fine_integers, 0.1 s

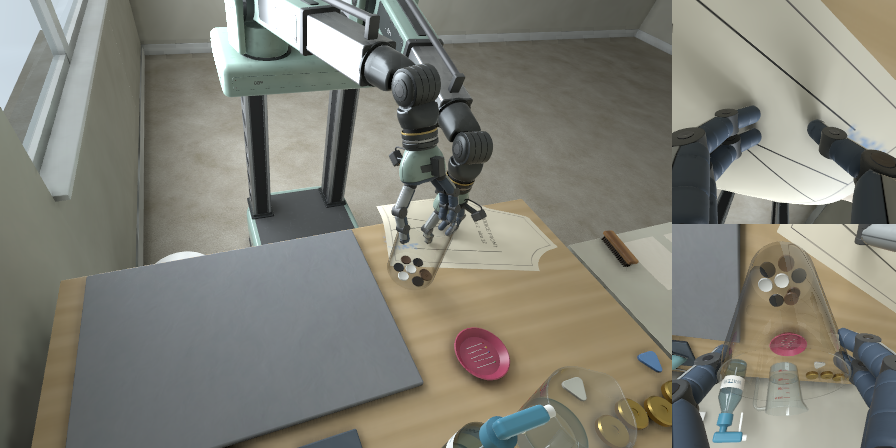R 734 -3 178, 43 13 -90, -28 96 0, 91, tips 0 -55 146, 12 53 147, -12 53 147. L 636 126 17, 1 0 -100, 33 -95 0, 42, tips 0 30 145, 12 -29 146, -12 -28 146. Camera 1142 -363 679, -64 28 -72, 31 95 9
73444,-301,17808,-3722,26585,917,9094,0,-5532,14578,1152,5270,14663,-1151,5273,14665,63563,12567,1669,-30954,-5195,-97,4164,0,3007,14528,1151,-2896,14642,-1152,-2837,14641

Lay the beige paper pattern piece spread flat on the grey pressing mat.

78877,3596,16815,-3740,26514,841,7598,0,-2319,14302,1151,2393,14458,-1152,2397,14460,62955,12851,1473,-30193,-8875,-113,4282,0,3034,14574,1152,-2982,14653,-1152,-2923,14725
